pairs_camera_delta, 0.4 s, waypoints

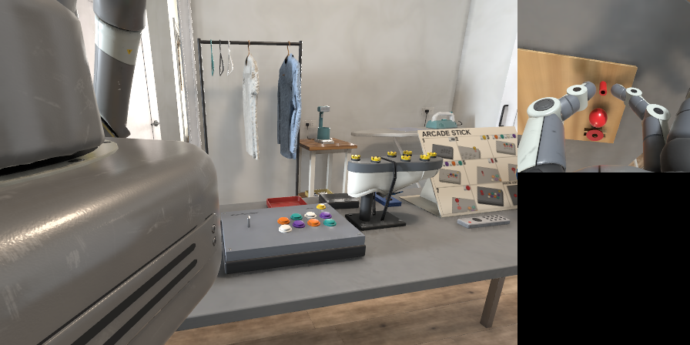R -375 153 732, 2 96 27, -55 -22 81, 22, tips 0 -24 176, 30 125 157, 0 21 178, -30 124 157. Base. Camera 377, -2 -96 -27

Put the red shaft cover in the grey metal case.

position x=+0 y=+0 z=+0 grip=-22 thumb thumb_x=+0 thumb_y=+9 thumb_z=+0 index index_x=+0 index_y=+0 index_z=+0 middle middle_x=+0 middle_y=-8 middle_z=+0 ring ring_x=+0 ring_y=+0 ring_z=+1
